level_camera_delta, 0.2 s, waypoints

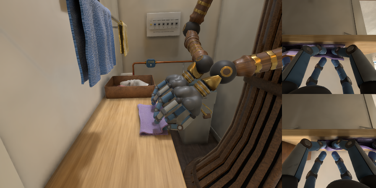R 70 306 649, -74 67 1, -48 -53 -70, 32, tips 0 -26 179, 25 0 179, 0 26 179, -25 0 179. L 68 306 484, -74 67 1, 47 53 -71, 30, tips 0 25 179, 25 0 179, 0 -25 179, -24 0 179. Base. Camera 1202, -1 36 93, 100 3 0

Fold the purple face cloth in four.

R510499499500500500505t500498500i502500500m500503500r497500500 L508499500500500500505t500502500i504500500m500497500r497500500 B500500500
